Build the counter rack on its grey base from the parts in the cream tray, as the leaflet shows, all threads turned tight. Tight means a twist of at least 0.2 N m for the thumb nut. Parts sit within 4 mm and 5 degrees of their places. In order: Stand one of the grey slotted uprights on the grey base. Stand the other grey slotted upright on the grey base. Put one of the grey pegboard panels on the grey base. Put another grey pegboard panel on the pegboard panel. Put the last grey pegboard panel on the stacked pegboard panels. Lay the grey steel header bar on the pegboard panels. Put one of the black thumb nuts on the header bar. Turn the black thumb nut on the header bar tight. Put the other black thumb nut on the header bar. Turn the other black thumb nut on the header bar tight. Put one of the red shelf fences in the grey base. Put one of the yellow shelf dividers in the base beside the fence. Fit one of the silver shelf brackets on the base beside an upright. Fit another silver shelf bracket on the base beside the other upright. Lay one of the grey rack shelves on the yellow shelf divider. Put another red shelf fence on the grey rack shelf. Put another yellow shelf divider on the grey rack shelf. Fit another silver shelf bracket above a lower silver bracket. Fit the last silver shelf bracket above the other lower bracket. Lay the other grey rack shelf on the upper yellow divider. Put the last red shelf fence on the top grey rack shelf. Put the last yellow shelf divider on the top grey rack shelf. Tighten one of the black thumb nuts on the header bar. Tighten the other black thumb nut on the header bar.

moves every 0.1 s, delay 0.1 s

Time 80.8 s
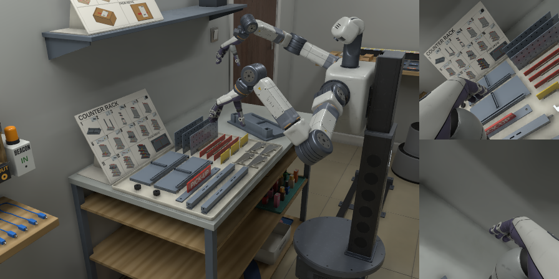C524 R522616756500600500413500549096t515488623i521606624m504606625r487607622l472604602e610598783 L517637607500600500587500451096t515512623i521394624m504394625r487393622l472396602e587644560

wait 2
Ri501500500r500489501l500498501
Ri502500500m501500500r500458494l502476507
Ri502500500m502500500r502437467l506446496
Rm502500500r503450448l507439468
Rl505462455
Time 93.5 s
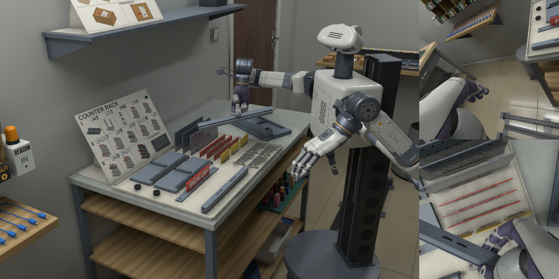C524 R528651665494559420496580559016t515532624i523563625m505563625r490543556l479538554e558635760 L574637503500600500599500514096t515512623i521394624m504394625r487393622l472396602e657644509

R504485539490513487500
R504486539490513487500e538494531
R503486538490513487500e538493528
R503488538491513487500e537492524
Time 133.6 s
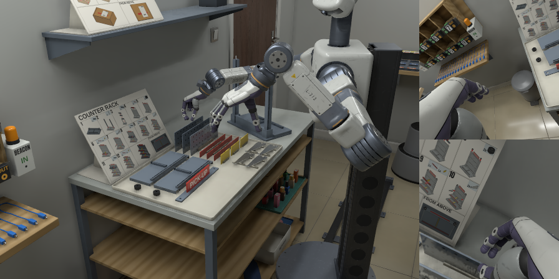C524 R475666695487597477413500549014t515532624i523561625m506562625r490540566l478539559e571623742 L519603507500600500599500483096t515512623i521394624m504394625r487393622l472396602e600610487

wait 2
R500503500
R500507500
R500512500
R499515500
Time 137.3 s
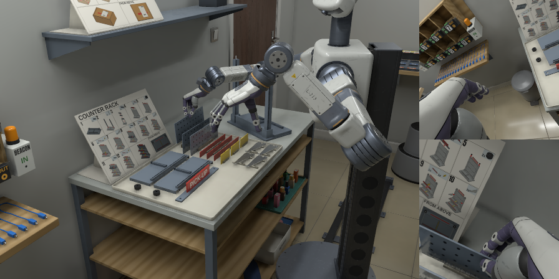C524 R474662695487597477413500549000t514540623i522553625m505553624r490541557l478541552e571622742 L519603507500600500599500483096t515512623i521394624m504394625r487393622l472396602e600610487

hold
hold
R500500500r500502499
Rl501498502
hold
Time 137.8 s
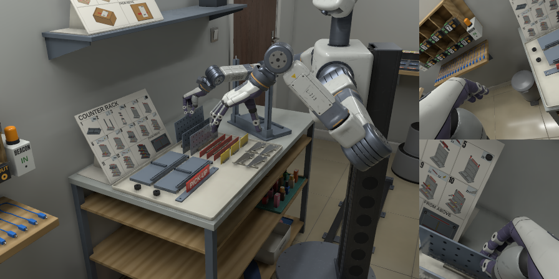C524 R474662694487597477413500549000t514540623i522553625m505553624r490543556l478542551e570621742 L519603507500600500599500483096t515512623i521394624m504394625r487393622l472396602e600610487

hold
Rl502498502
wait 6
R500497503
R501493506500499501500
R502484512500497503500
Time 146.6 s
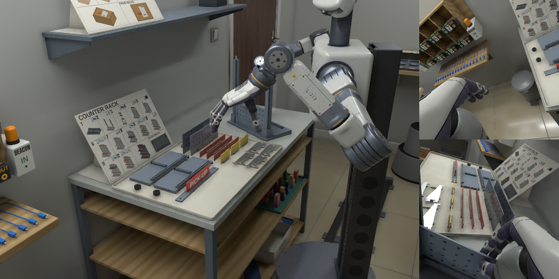C524 R549663732509595471416491446006t514536624i522557626m505557625r490543556l480538554e639591765 L519603507500600500599500483096t515512623i521394624m504394625r487393622l472396602e600610487

Rr500498506
Ri501500500r500499503l500500501
Rl500500501
Rr500500502
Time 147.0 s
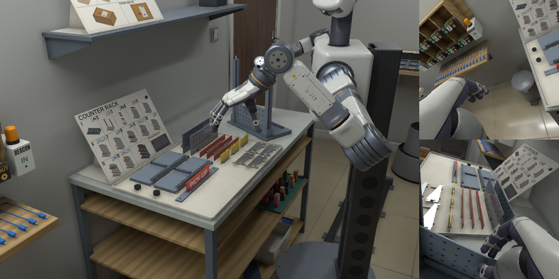C524 R549663732509595471416491446014t515532625i523561625m506561626r490541561l479538557e639591765 L519603507500600500599500483096t515512623i521394624m504394625r487393622l472396602e600610487

Rl500501501
hold
Rr500500502l500501501
R500499500i501501500m500501500
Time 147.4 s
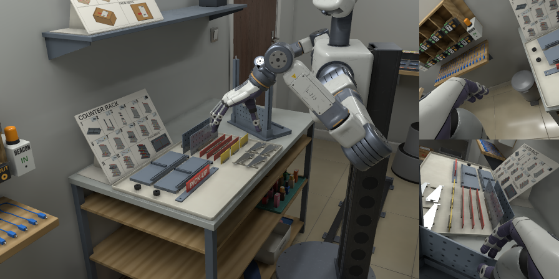C524 R549663732509595471416491446014t515532625i523561625m506561626r490541563l479539558e639591765 L519603507500600500599500483096t515512623i521394624m504394625r487393622l472396602e600610487

R500497500r500500502l500500501
R500492500
R501486500r500499501
R500481499500501500500
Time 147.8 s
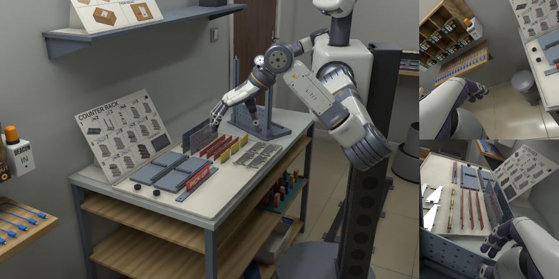C524 R549661732509595471416491446015t515532625i524562625m506562626r490541565l478539559e639591765 L519603507500600500599500483096t515512623i521394624m504394625r487393622l472396602e600610487

R497478496500502500500
R492477491501505500500
R486479483501508499500
R478481476501512499500
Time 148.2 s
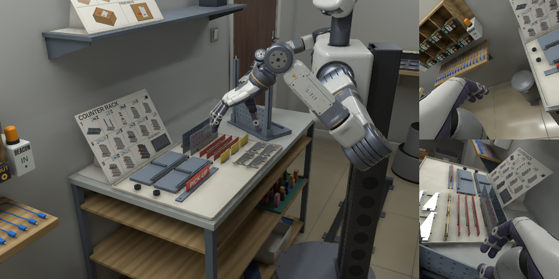C524 R547653730508596471414492450015t515532625i524562625m506562626r490540566l478539559e641589764 L519603507500600500599500483096t515512623i521394624m504394625r487393622l472396602e600610487

R470482470501515499500
R464484468501518499500
R461487468501520499500
R458490470501521500500
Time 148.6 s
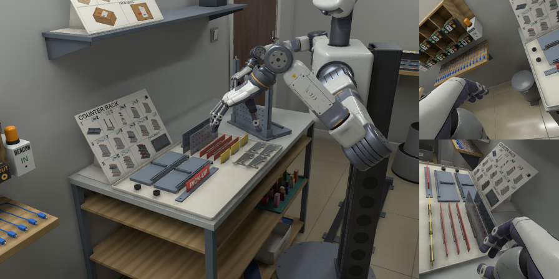C524 R535646719503596472405494469015t515532625i524562625m506562626r490540566l478539559e635592765 L519603507500600500599500483096t515512623i521394624m504394625r487393622l472396602e600610487

R456494472501521500500
R455499474501521499500e447522497
R454504476500521499500
R454509477500521499500
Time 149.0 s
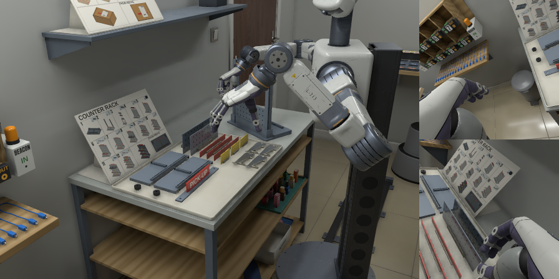C524 R517644708497596473400496496015t515532625i524562625m506562626r490540566l478539559e617601766 L519603507500600500599500483096t515512623i521394624m504394625r487393622l472396602e600610487

R456515477500520499500
R457520478501520498500
R459525478500520498500
R462529479500520498500
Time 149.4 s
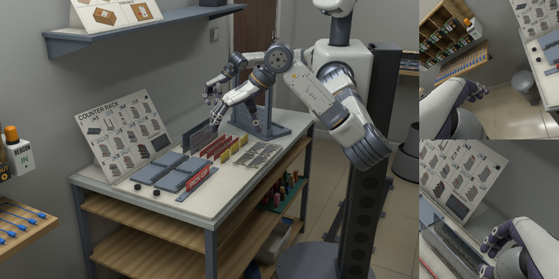C524 R500650699492596475403498523015t515532625i524562625m506562626r490540566l478539559e595610760 L519603507500600500599500483096t515512623i521394624m504394625r487393622l472396602e600610487

R466532479500518499500
R473529482500515499500
R480526486500511499500e476513479
R487518491500508499500
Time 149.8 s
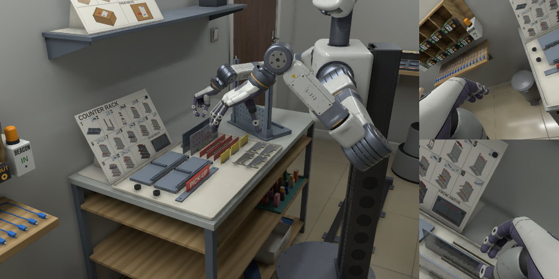C524 R487662691488596476410500544015t515532625i524562625m506562626r490540566l478539559e579620749 L519603507500600500599500483096t515512623i521394624m504394625r487393622l472396602e600610487

R492511495500505500500
R497506497
hold
hold
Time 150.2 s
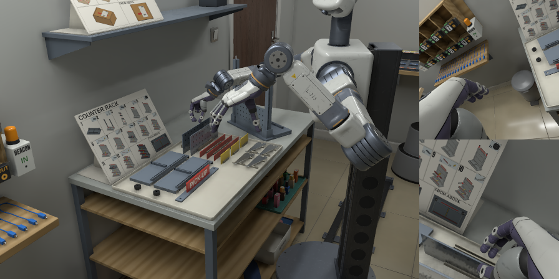C524 R484666689487596477413500549015t515532625i524562625m506562626r490540566l478539559e574622744 L519603507500600500599500483096t515512623i521394624m504394625r487393622l472396602e600610487

hold
R500503500
R499507500
R499512500
R499515500
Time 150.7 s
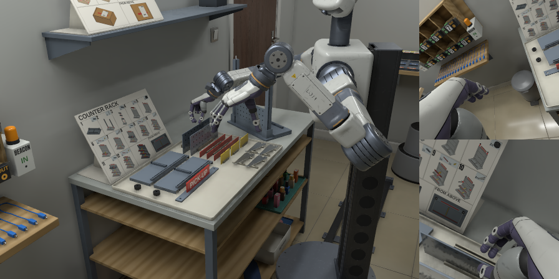C524 R484668689487597477413500549015t515532625i524562625m506562626r490540566l478539559e574623744 L519603507500600500599500483096t515512623i521394624m504394625r487393622l472396602e600610487

R500515500
R500513501
R500510500
R500507500
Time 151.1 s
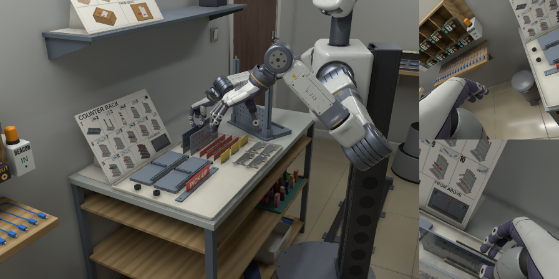C524 R484673689487597477413500549015t515532625i524562625m506562626r490540566l478539559e575625743 L519603507500600500599500483096t515512623i521394624m504394625r487393622l472396602e600610487

hold
R500501500
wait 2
Rt500506500i500495500m500495500
hold
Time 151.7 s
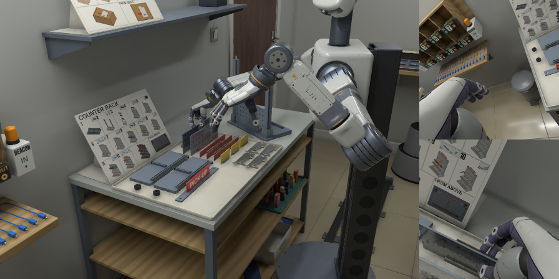C524 R484675689487597477413500549015t515532625i524562625m506562626r490540566l478539559e575626743 L519603507500600500599500483096t515512623i521394624m504394625r487393622l472396602e600610487

R500500500t500506500i500495500m500494500
Rt500505500i499495500m500494500
Rt500505500i500495500m500494500
Rt500503500i500495500m500497500
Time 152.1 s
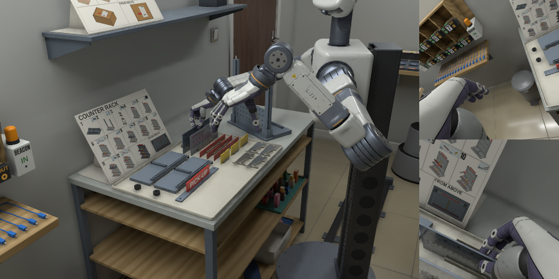C524 R484675689487597477413500549002t515539625i524556625m506555626r490540566l478539559e575626743 L519603507500600500599500483096t515512623i521394624m504394625r487393622l472396602e600610487

Rt500508497i499498499m500497498
Rt502519492i498494497m500492495r500500498l501501498
Rt503528486i497489494m499488492r500500497
Rt504528486i497487494m499486492l501501497
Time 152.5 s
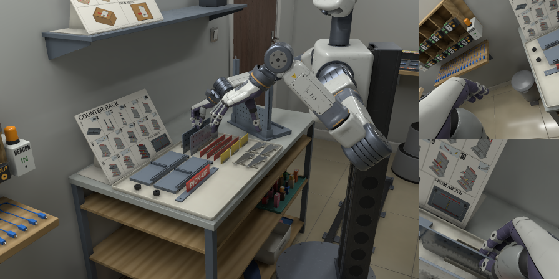C524 R484675689487597477413500549000t515541625i524554626m506554626r490540565l479539559e575626743 L519603507500600500599500483096t515512623i521394624m504394625r487393622l472396602e600610487

Rt503527487r500500497
Ri497487494r500500497l500500498
Rl500500498
Rr499500497l500500498
